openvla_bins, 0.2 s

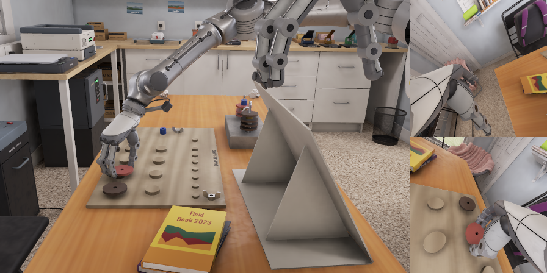R -220 84 1003, -2 94 34, -62 26 -74, 50, tips 13 18 134, 26 84 135, 7 84 136, -10 44 64. L 118 -70 391, -1 94 34, 96 -8 27, 104, tips 9 10 133, 25 -112 135, 6 -113 135, -11 -113 131. Base. Camera 453, 2 -94 -34

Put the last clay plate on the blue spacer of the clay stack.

129 116 124 128 127 128 85 128 129 128 128 128 128 128 128 128 128 128 127 128 128 128 128 128 128 255 128 128 128 128 128 128 128 128 128 128 128 128 128 128 128
